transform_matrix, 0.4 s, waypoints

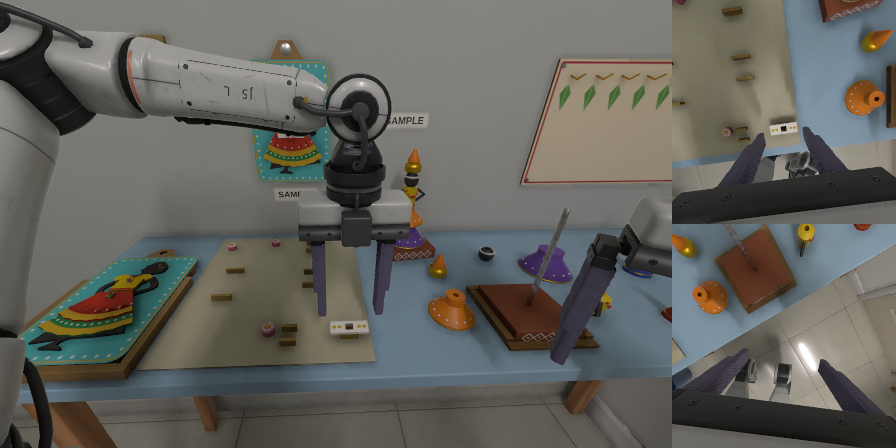R 440 -95 95, 0 0 -100, 0 -100 0, 128. L 393 209 64, 0 0 -100, 62 -78 0, 69. Base. Head 36 26. Camera 144 54 334, 73 53 -44, 59 -81 0
right matrix: 1.000 -0.001 0.000 0.440 -0.001 -1.000 0.001 -0.095 0.000 -0.001 -1.000 0.095; gripper: 0.128
left matrix: 0.784 0.620 0.005 0.393 0.620 -0.784 0.002 0.209 0.005 0.001 -1.000 0.064; gripper: 0.069
base: 0.000 0.000 0.000
head: 0.627 0.453

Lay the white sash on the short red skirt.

left matrix: 0.786 0.618 0.005 0.394 0.618 -0.786 0.001 0.210 0.005 0.002 -1.000 0.024
